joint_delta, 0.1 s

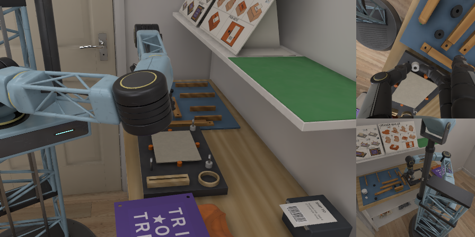R joints -23 84 100 129 -80 94 61, 115 483 112, 0 1 -100, -3 100 1, 17, tips 0 -22 176, 30 102 174, 0 18 178, -30 95 176. Torso joints 467. Base. Camera 1039 -95 621, -70 55 -45, 60 80 4

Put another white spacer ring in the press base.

R532496501520513495468485t500507498i500506495m500490497r500500500 B500500500
